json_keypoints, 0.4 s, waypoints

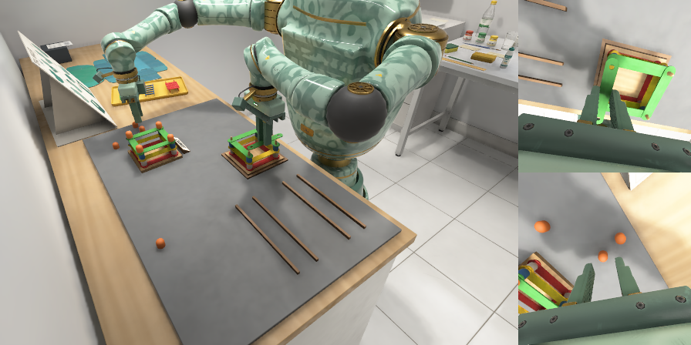R 568 -356 68, 0 0 -100, -39 -92 0, 33. L 354 46 104, 0 0 -100, 0 -100 0, 17. Base. Camera 760 611 550, -44 -64 -63, -82 58 -2
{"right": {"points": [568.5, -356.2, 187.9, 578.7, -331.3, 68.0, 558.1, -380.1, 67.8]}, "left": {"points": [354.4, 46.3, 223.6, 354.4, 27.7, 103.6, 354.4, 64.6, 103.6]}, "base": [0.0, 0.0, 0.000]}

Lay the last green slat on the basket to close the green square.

{"right": {"points": [569.9, -354.6, 183.0, 580.3, -329.8, 63.1, 559.7, -378.7, 63.0]}, "left": {"points": [357.1, 44.5, 221.1, 356.8, 29.8, 101.1, 357.1, 58.8, 101.1]}}
